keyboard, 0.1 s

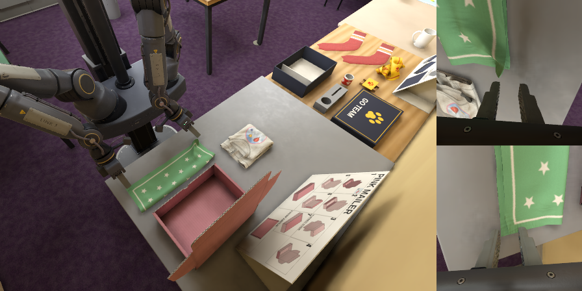R -330 794 355, 28 91 -29, 62 -41 -67, 25. L -84 792 586, 53 84 -6, -51 38 78, 25. Base. Camera 832, 1 83 55, 100 -2 0

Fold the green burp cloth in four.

R> a2 r6 w1 i1 j1 L> r5 w2 j1
